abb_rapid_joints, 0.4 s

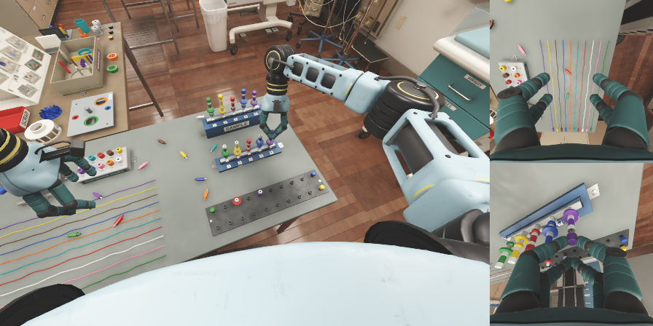R joints 77 29 -84 66 -83 100 -37, 493 -171 122, -39 8 -92, -27 -96 3, 8, tips 19 -11 129, 19 13 130, -19 5 130, -19 -5 130. L joints 81 91 -67 139 -79 99 -121, 314 304 253, 0 -1 -100, -98 -19 0, 61, tips 18 38 131, 19 -39 131, -19 -38 131, -19 38 131. Torso joints 776. Base. Head -10 60. Camera 119 -10 609, 49 -9 -87, -17 -99 0
T_ROB_R: MoveAbsJ [76.6,29.3,-84.0,65.8,-82.9,100.3,-36.9], vmax, fine, tool0;
T_ROB_R: g_MoveTo 7.7;
T_ROB_R: Set_thumb [19.0,-10.7,129.5];
T_ROB_R: Set_index [18.6,13.2,130.3];
T_ROB_R: Set_middle [-18.6,4.6,130.0];
T_ROB_R: Set_ring [-18.6,-4.6,129.7];
T_ROB_L: MoveAbsJ [80.8,91.2,-66.9,139.0,-79.2,98.6,-120.6], vmax, fine, tool0;
T_ROB_L: g_MoveTo 60.7;
T_ROB_L: Set_thumb [18.3,38.3,131.2];
T_ROB_L: Set_index [18.6,-38.5,130.9];
T_ROB_L: Set_middle [-18.6,-38.3,131.1];
T_ROB_L: Set_ring [-18.6,38.2,131.3];
Set_torso [776.2];
Set_base [0.0,0.0,0.0];
Set_head [-9.9,60.2];

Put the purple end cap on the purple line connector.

T_ROB_R: MoveAbsJ [75.9,29.0,-84.3,65.1,-83.4,99.4,-37.3], vmax, fine, tool0;
T_ROB_R: g_MoveTo 0.0;
T_ROB_R: Set_thumb [18.9,13.3,115.4];
T_ROB_R: Set_index [18.6,-25.7,101.3];
T_ROB_R: Set_middle [-18.6,-30.5,100.6];
T_ROB_R: Set_ring [-18.6,30.2,100.6];
T_ROB_L: Set_thumb [18.3,38.2,131.2];
T_ROB_L: Set_index [18.6,-38.2,130.9];
T_ROB_L: Set_middle [-18.6,-38.8,130.6];
T_ROB_L: Set_ring [-18.6,38.2,131.2];
Set_base [-0.2,-0.2,0.0];
